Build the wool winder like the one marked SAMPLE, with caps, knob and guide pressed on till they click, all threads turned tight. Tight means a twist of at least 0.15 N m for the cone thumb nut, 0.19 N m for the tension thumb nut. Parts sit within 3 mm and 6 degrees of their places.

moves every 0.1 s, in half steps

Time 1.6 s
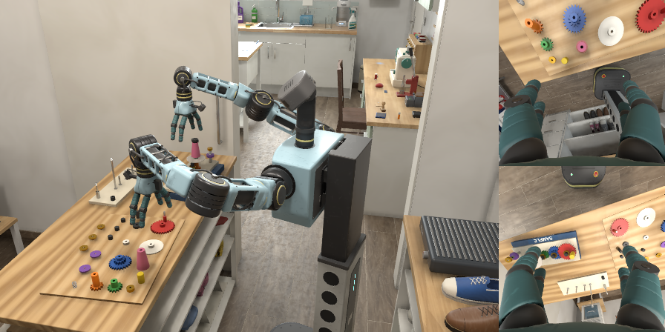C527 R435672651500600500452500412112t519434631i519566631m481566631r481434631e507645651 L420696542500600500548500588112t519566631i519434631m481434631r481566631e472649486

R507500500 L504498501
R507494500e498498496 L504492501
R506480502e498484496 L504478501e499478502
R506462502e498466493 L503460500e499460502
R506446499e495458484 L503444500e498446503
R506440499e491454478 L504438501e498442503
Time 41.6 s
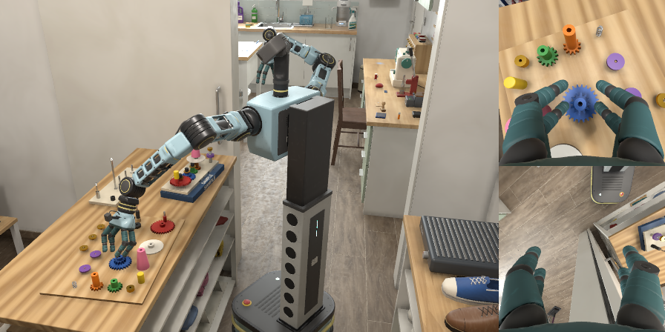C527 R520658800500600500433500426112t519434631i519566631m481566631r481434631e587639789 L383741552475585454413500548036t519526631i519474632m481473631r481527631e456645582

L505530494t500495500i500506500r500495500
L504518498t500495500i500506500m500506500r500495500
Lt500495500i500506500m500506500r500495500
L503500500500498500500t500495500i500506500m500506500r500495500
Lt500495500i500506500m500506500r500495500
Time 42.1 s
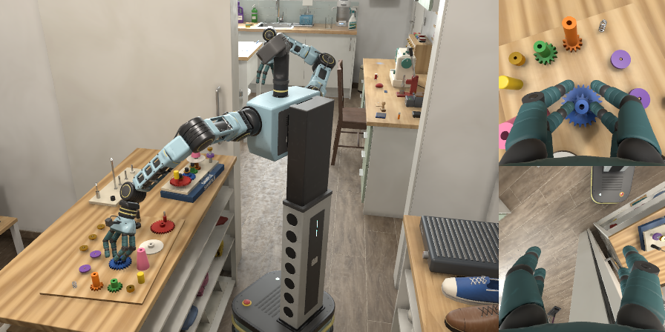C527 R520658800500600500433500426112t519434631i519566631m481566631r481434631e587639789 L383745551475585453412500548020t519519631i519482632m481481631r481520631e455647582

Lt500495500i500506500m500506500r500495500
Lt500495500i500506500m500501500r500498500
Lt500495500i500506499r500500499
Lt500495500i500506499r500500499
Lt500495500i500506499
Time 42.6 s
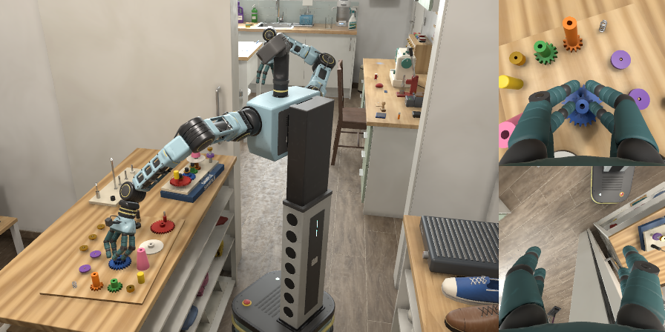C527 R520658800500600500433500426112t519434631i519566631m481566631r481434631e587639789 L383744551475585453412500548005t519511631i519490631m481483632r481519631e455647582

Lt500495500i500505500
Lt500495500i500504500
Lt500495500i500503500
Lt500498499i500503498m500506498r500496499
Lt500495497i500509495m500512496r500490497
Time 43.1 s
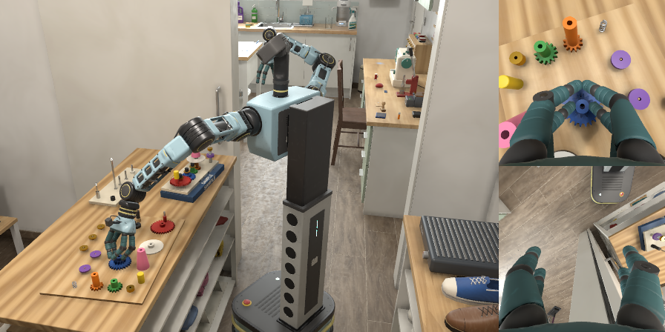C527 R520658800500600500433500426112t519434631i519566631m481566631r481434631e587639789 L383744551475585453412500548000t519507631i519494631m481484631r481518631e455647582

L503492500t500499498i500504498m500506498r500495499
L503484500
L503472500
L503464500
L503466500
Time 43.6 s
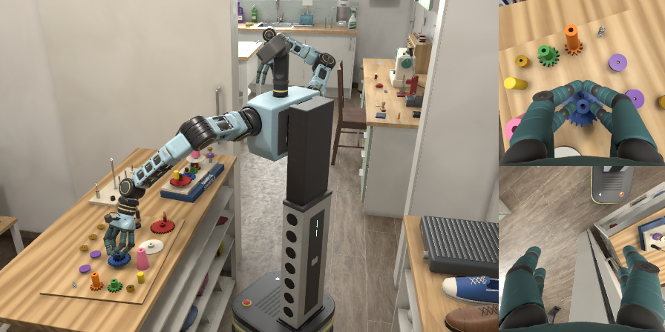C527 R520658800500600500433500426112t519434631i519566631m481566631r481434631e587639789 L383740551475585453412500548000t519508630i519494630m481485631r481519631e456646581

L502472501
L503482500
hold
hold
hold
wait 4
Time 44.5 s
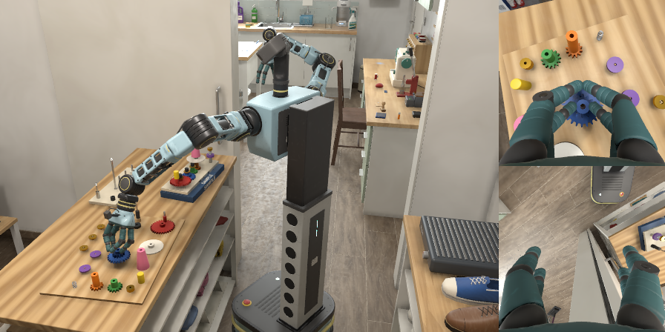C527 R520658800500600500433500426112t519434631i519566631m481566631r481434631e587639789 L383738551475585453412500548000t519508630i519494630m481485631r481519631e458644581

L500490507500502500500
L496482519500504500500
L489470539500510500500
L483460560500514500500
L475456584500518500500
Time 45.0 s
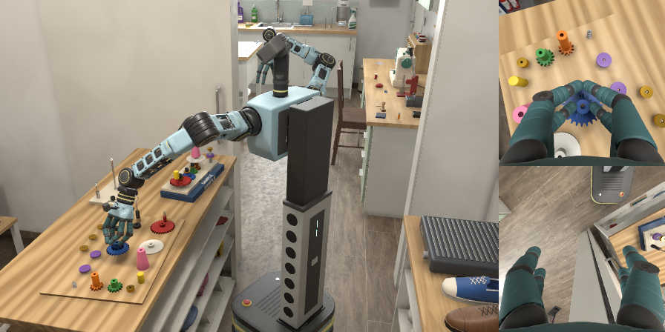C527 R520658800500600500433500426112t519434631i519566631m481566631r481434631e587639789 L381734557473585454414501552000t519508630i519494630m481485631r481519631e459642581

L470458602499520502500
L467466612499524502500
L467476619500526500500e482512504
L467484625502526501500
L468488628502526501500
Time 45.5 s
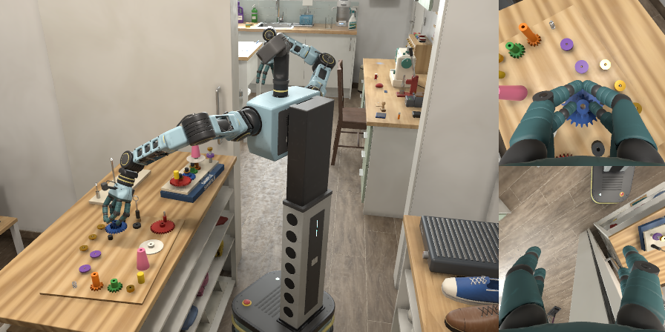C527 R520658800500600500433500426112t519434631i519566631m481566631r481434631e587639789 L373727583465585460425501566000t519508630i519494630m481485631r481519631e456643582

L471488627502526501500
L473488627500526500500
L475490628500526500500
L477490629502526501500
L479490629502526501500
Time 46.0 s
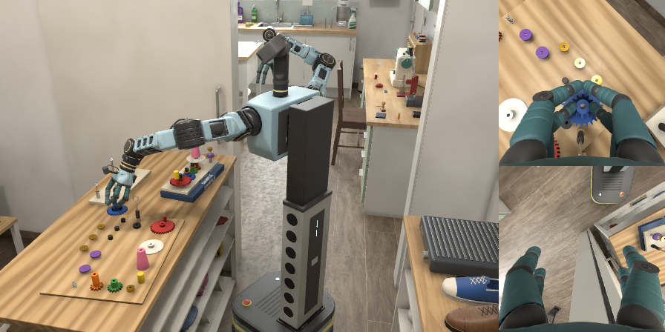C527 R520658800500600500433500426112t519434631i519566631m481566631r481434631e587639789 L367725610458585467439501579000t519508630i519494630m481485631r481519631e448648585

L482488629502528501500
L484488630500528500500
L485488631500528500500
L487490629502526501500
L488490630502526501500
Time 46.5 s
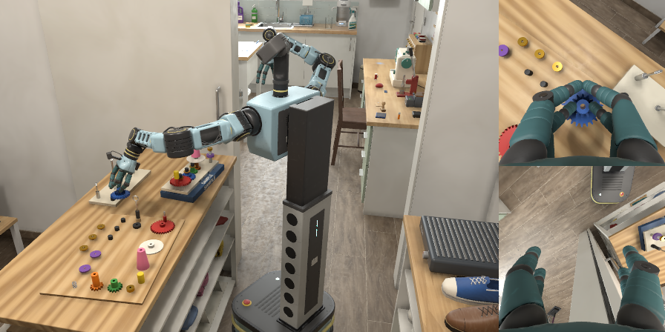C527 R520658800500600500433500426112t519434631i519566631m481566631r481434631e587639789 L363723638453585476455501590000t519508630i519494630m481485631r481519631e437659592

L491490630502526501500
L493488631500526500500
L497488632500528500500
L497488632502528501500e456552577
L500490632502526501500e460540578
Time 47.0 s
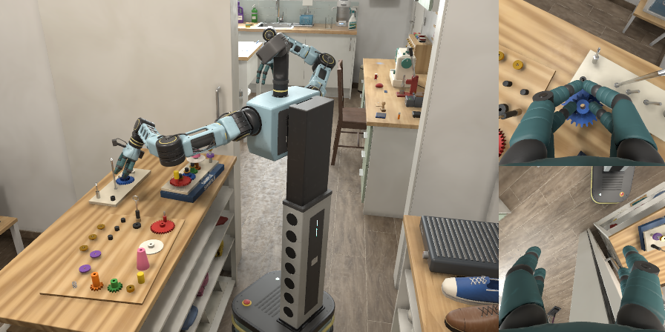C527 R520658800500600500433500426112t519434631i519566631m481566631r481434631e587639789 L361721665449585485473501596000t519508630i519494630m481485631r481519631e427672605

L501494630502526501500e464536583
L505502625502526501500e469536586
L507512619500524500500
L507520605502522501500
L507526588502518501500
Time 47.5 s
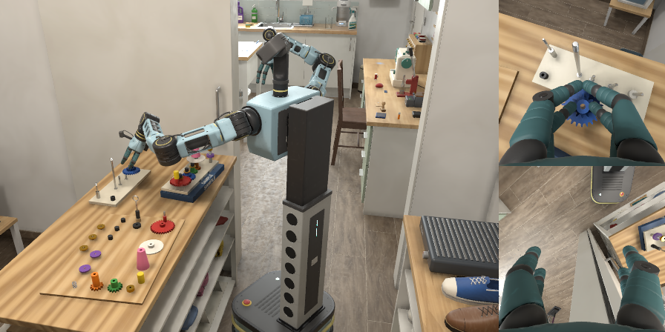C527 R521658801500600500433500426112t519434631i519566631m481566631r481434631e587639789 L361723691448585494490501600000t519508630i519494630m481485631r481519631e421679622

L506524562502514501500
L505516541
L503508520
hold
L502500501
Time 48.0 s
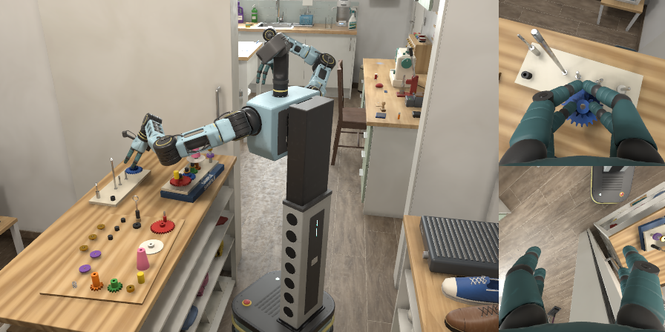C527 R521658800500600500433500426112t519434631i519566631m481566631r481434631e588639789 L361726698447585497495500600000t519508630i519494630m481485631r481519631e420682629

L503500500500502500500
hold
L501498498
hold
hold
hold
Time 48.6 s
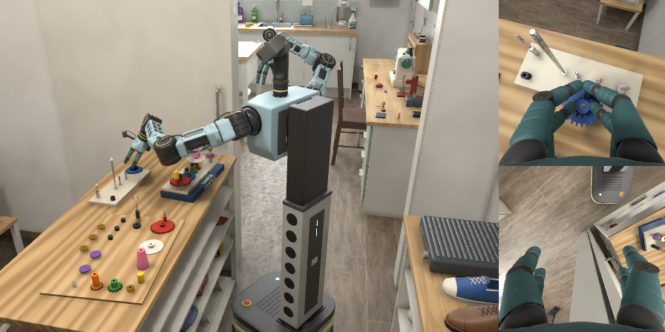C527 R521658800500600500433500426112t519434631i519566631m481566631r481434631e588639789 L361726698447585497496500600000t519508630i519494630m481485631r481519631e420682629

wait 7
L495500504
L487500511502500501500
L476502519
L467504525
L460506530
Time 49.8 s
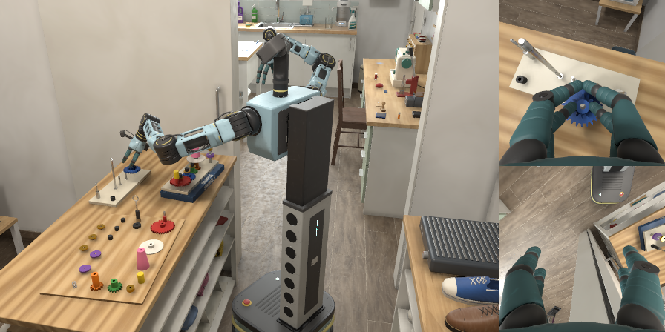C527 R521658800500600500433500426112t519434631i519566631m481566631r481434631e588639789 L358727701447585498496500600000t519508630i519494630m481485631r481519631e420682633

L457504531
L457504531
L463504527
L473506520
L483506513
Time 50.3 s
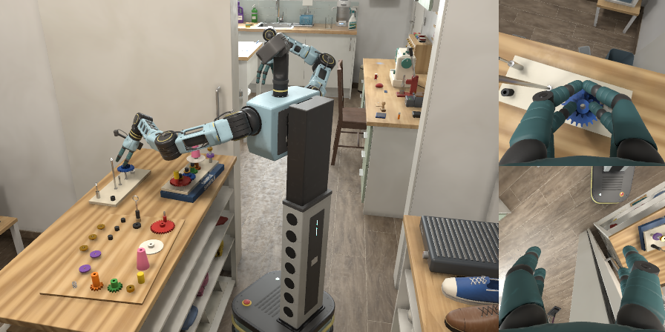C527 R521658800500600500433500426112t519434631i519566631m481566631r481434631e588639789 L350728707447585498495500600000t519508630i519494630m481485631r481519631e419682643

L494506505
L499508502
L501512498
L501518498
L501528498
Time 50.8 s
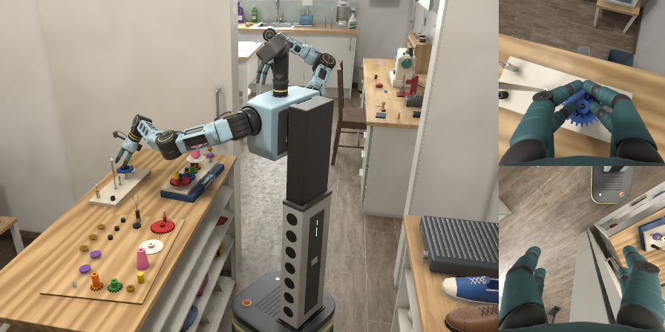C527 R521658800500600500433500426112t519434631i519566631m481566631r481434631e588639789 L348731708447585498496500600000t519508630i519494630m481485631r481519631e419683645

L501536498
L502544497
L502546497
L503538500
L503528500
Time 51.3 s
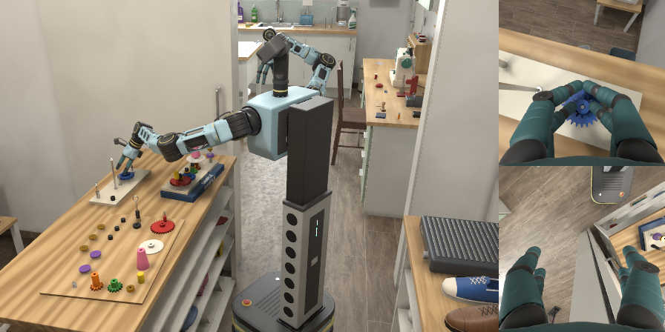C527 R521658800500600500433500426112t519434631i519566631m481566631r481434631e588639789 L348740708447585498496500600000t519508630i519494630m481485631r481518631e420686646

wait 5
L501500498
hold
hold
hold
Lt500503500i500497500m500501499r500499499
Lt500513501i500486501m500493500r500506500
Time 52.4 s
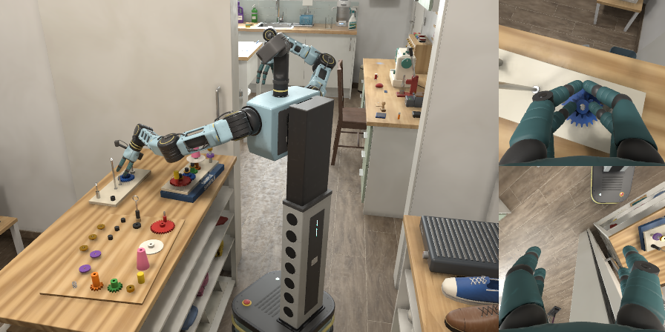C527 R521658800500600500433500426112t519434631i519566631m481566631r481434631e588639789 L348742708447585498496500600000t519509630i519493630m481484631r481518631e421687646

L501498498t500520501i500478501m500487500r500511500
L501492498t500519500i500479500m500486500r500512500
L501478498t500512500r500508500
L501454496m500495500
L503430492i500497500
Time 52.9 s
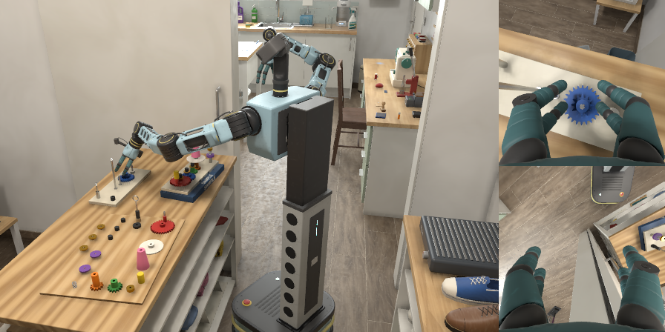C527 R521658801500600500433500426112t519434631i519566631m481566631r481434631e588639789 L348737708447585498496500600042t519530631i519471631m481470631r481530631e420686645

L506404482500496500500
L506384472499494502500
L509378457499490502500
L513382442500486503500
L519406417500482503500
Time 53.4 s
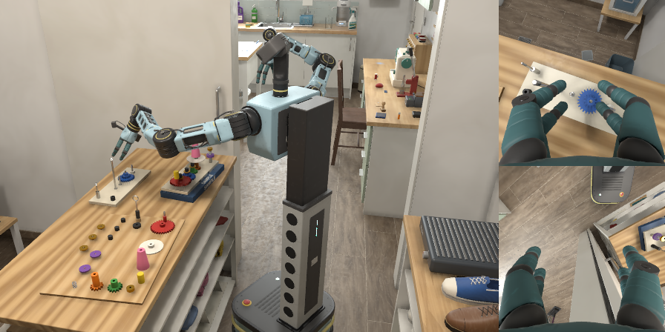C527 R521658801500600500433500426112t519434631i519566631m481566631r481434631e588639789 L350714700446584495490499599043t519530631i519470631m481470631r481530631e418678638

L523434398499476504500
L526464377498472506500
L529486367498470506500
L530502361496468505500
L530510361496468505500
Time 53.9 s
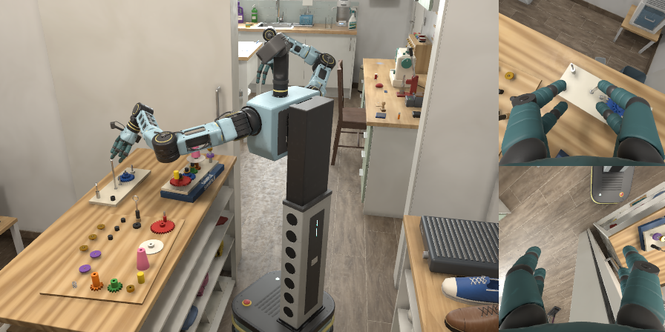C527 R521658800500600500433500426112t519434631i519566631m481566631r481434631e588639789 L355709675444581484471499596043t519530631i519470631m481470631r481530631e421674619

L532516362496468505500
L532518362496468505500
L532518362496468505500
L532518362496468505500
L530518361496468505500
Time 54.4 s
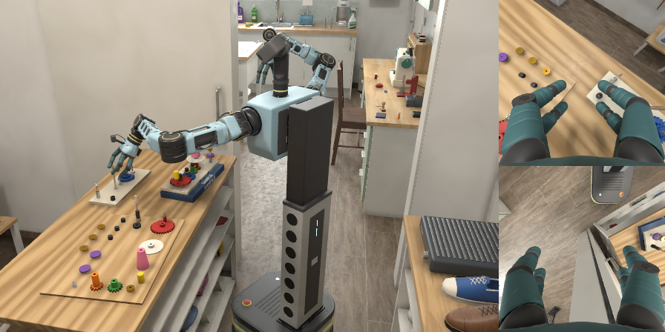C527 R521658800500600500433500426112t519434631i519566631m481566631r481434631e587639789 L361712646446578470450499587043t519530631i519470631m481470631r481530631e431666599

L532518362496468505500
L531518364495468504500
L533516365495468504500
L533516365495468504500
L533516365495468504500
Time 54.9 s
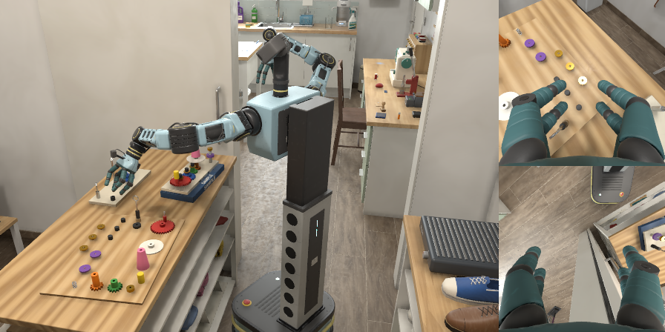C527 R521658800500600500433500426112t519434631i519566631m481566631r481434631e587639789 L368716617452575456432500573043t519530631i519470631m481470631r481530631e442654588

L531516367495468504500e546462474
L531516367495468504500e544468478
L531518367495470504500
L531518367495470504500
L530516365495470504500
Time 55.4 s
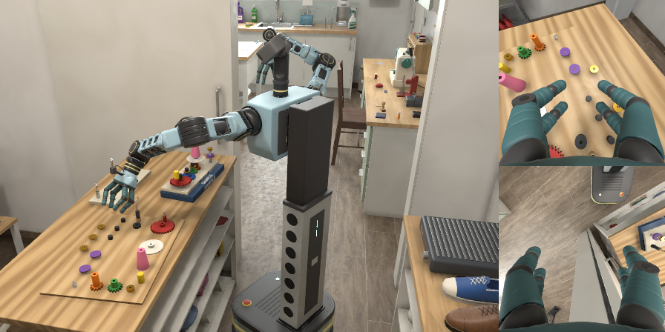C527 R521658800500600500433500426112t519434631i519566631m481566631r481434631e587639789 L374720589461573443418500557043t519530631i519470631m481470631r481530631e452646583

L531516367495468504500
L531516367492468504500
L531516367492468504500
L531516367493470502500e511500496
L531518367493470502500
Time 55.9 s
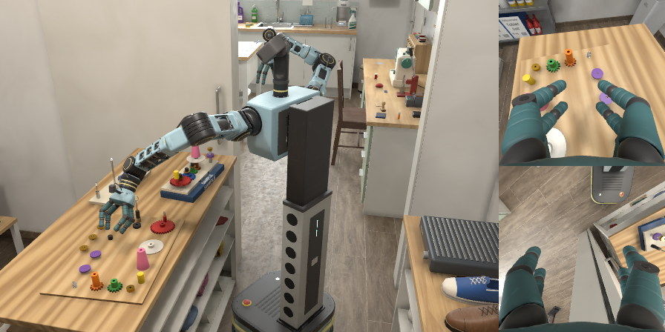C527 R520658800500600500433500426112t519434631i519566631m481566631r481434631e587639789 L380724561473569433407500537043t519530631i519470631m481470631r481530631e456643582

L531518367493470502500
L530518368493470502500
L529520373493470502500
L528522381492472501500
L524528396494476501500
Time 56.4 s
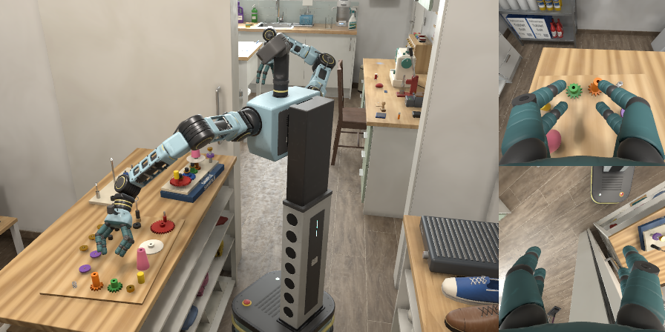C527 R520658800500600500433500426112t519434631i519566631m481566631r481434631e587639789 L387729534488565425401500516043t519530631i519470631m481470631r481530631e454645582

L519532417494480501500
L513530445
L509526472497492500500
L506516489
hold
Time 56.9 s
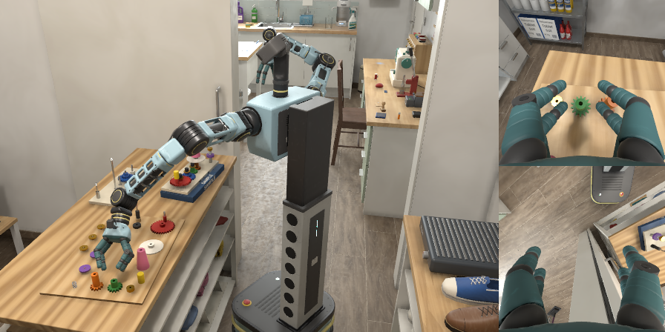C527 R520658800500600500433500426112t519434631i519566631m481566631r481434631e587639789 L389734524494564423400500508043t519530631i519470631m481470631r481530631e449651584

hold
hold
L502510494t500495500i500505500m500505500r500495500
L499522487501502498500
L500538483t500495500i500505500
L500548483t500495500i500505500m500505500r500495500
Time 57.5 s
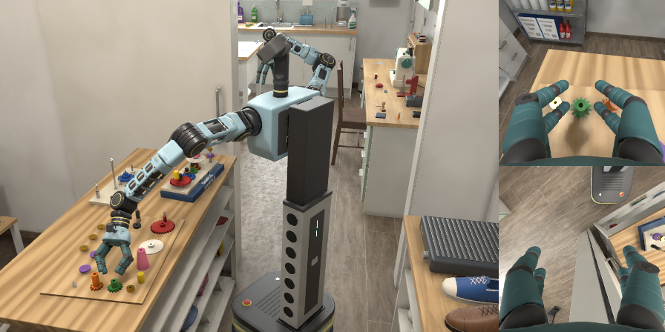C527 R520658800500600500433500426112t519434631i519566631m481566631r481434631e587639789 L388738523494564424400500508035t519526631i519474631m481474631r481526631e447653585

L502544487t500495500i500505500m500505500r500495500
L502534494t500495500i500505500r500495500
Lt500495500i500505500m500504500r500495500
Lt500495500i500505500m500504500r500495500
L503500500t500495500i500505500m500504500r500495500
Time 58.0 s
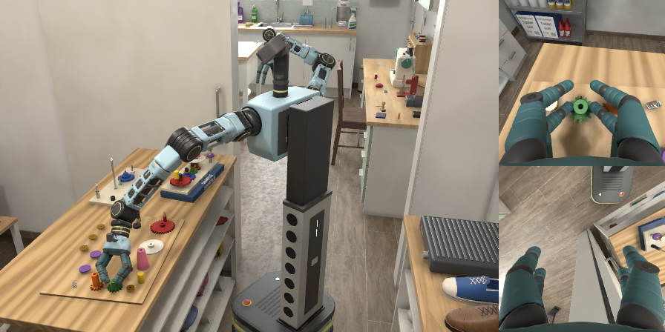C527 R520658800500600500433500426112t519434631i519566631m481566631r481434631e587639789 L388744521494564424400501509021t519518631i519481631m481480631r481519631e444658586

Lt500495500i500505500m500504500r500495500
Lt500495500i500505500m500504500r500495500
Lt500495500i500505500m500499500r500500501
Lt500494500i500505500m500499500r500501500
Lt500494500i500505500
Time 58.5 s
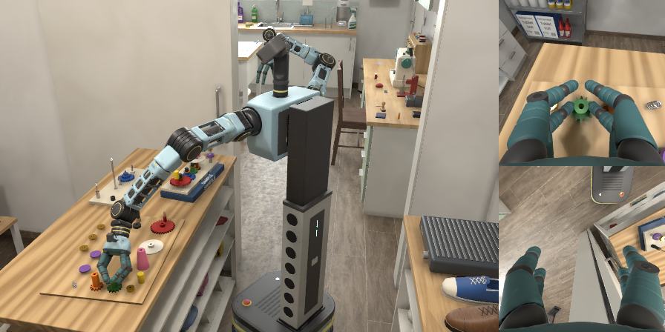C527 R520658800500600500433500426112t519434631i519566631m481566631r481434631e587639789 L388744521494564424400500509006t519511631i519488631m481481631r481517632e444658586

Lt500494500i500505500
Li500505500
Lt500497500i500505500
Lt500496498i500505498m500506498r500494498
L503492500t500498500i500504500m500505500r500495500
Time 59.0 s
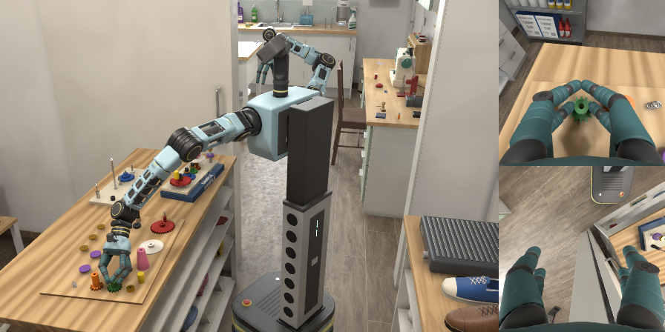C527 R520658800500600500433500426112t519434631i519566631m481566631r481434631e587639789 L388744521494564424400500509000t519505631i519492632m481482631r481516631e444658587

L503484500t500498499m500502500r500497500
L503472500t500496498i500507497m500504498r500496498
L503464500m500505498r500495498
L504464501t500495498
L503472500e517488490
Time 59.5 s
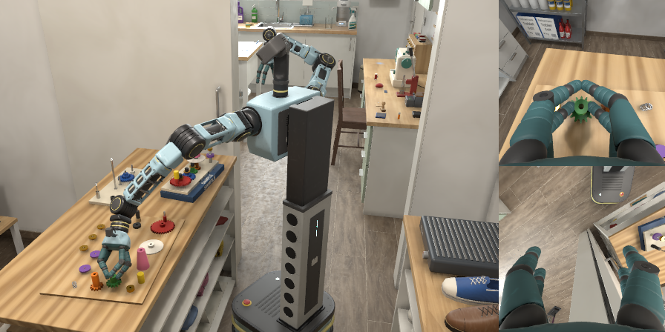C527 R520658800500600500433500426112t519434631i519566631m481566631r481434631e587639789 L388739521494564424400500509000t519505631i519493632m481483631r481516631e446655585

L503482500
Lt500496498i500506497
Lt500497498
Li500505497
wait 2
L501490508i500505498
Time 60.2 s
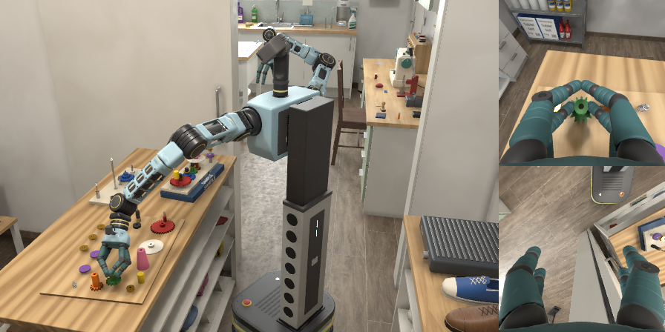C527 R520658800500600500433500426112t519434631i519566631m481566631r481434631e587639789 L388738521494564424400501509000t519505631i519493631m481483631r481516631e448654584

L497480520
L490464540500498500500t500498499
L487452558500496500500i500505498
L483446570500494500500
L482450571
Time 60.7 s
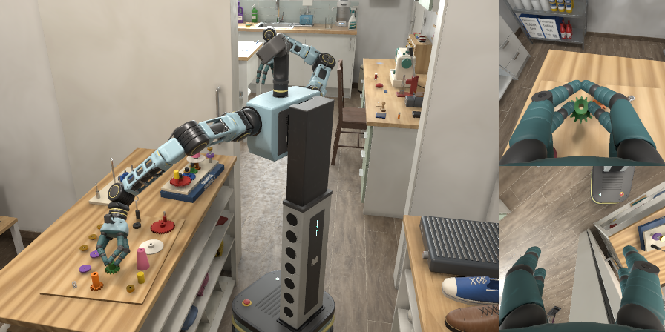C527 R520658800500600500433500426112t519434631i519566631m481566631r481434631e587639789 L386731529495564424400500507000t519505631i519493631m481483631r481516631e450650584

L486460559500496500500
L491474543
L495486524i500504498
hold
hold
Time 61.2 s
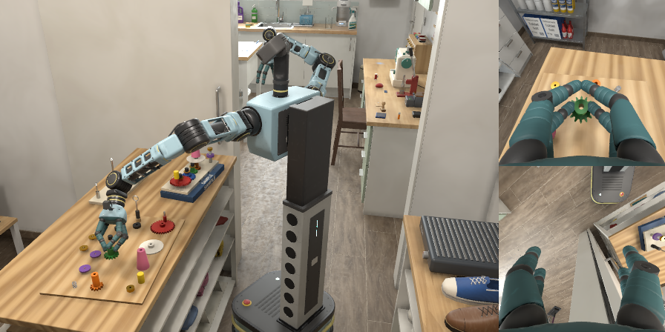C527 R520658800500600500433500426112t519434631i519566631m481566631r481434631e587639789 L383725538496564424400501505000t519505631i519493631m481483631r481516631e450649584

hold
B500500499
B501499492
B503498480
Lt500498499 B505497465
B507496452
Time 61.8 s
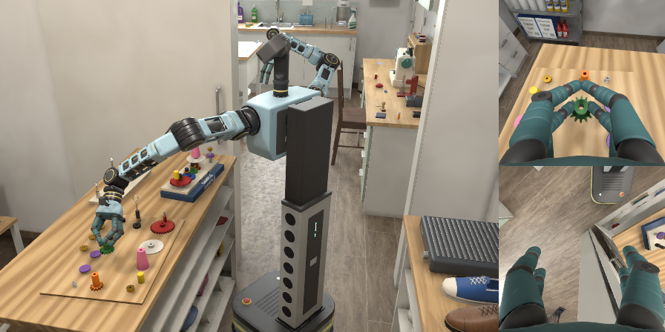C527 R527658802500600500429500430112t519434631i519566631m481566631r481434631e593639787 L376726548492565424401501511000t519505631i519493631m481483631r481516631e445649590

B508495441
B509495434
B510494429
B510494428
B510494430
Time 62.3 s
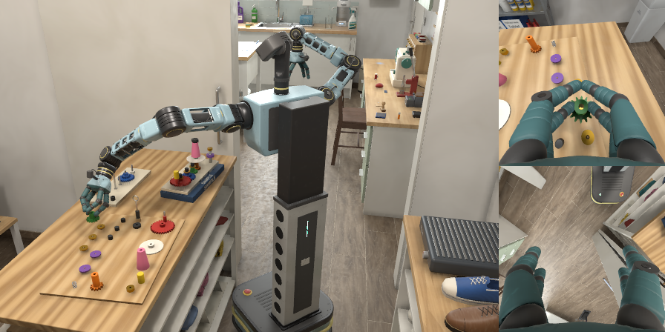C527 R558658806500600500413500450112t519434631i519566631m481566631r481434631e619639776 L348725599473564428406501535000t519506631i519493631m481483631r481516631e426649622

B509495435
B508495444
L502498497 B506496455
B504497467
B502499481
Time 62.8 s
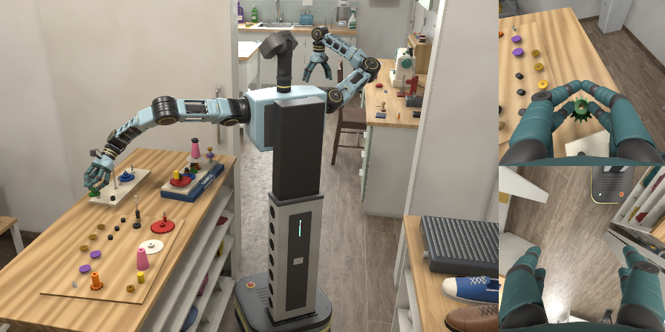C527 R583658804500600500405500468112t519434631i519566631m481566631r481434631e636639762 L336725642460564435415501553000t519506631i519493631m481483631r481516631e417649649

Lt500499499i500503498
hold
hold
Lt500498499
hold
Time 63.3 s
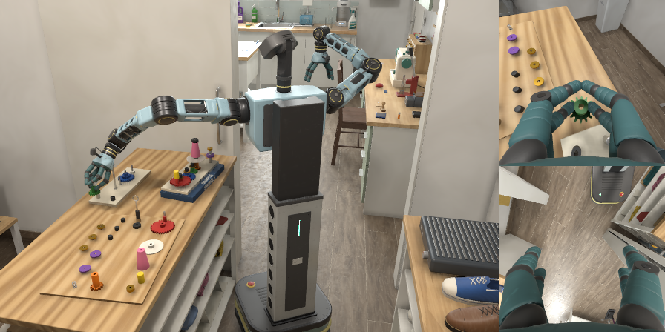C527 R584658804500600500405500469112t519434631i519566631m481566631r481434631e637639761 L335725643459564435416501554000t519506630i519493630m481483631r481516631e416649650

hold
hold
hold
L504486511
L509472529502498501500
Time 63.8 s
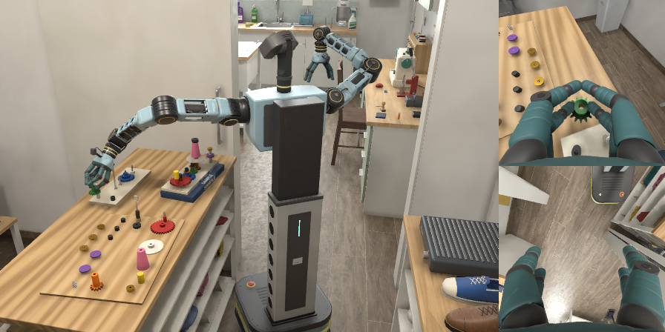C527 R584658804500600500405500469112t519434631i519566631m481566631r481434631e637639761 L336725644459564435416501554000t519506630i519493630m481483631r481516631e416649650

L515448553502496501500
L523430574502494501500i500504499
L525416588499494502500
L526410596499494502500
L526410599500494500500
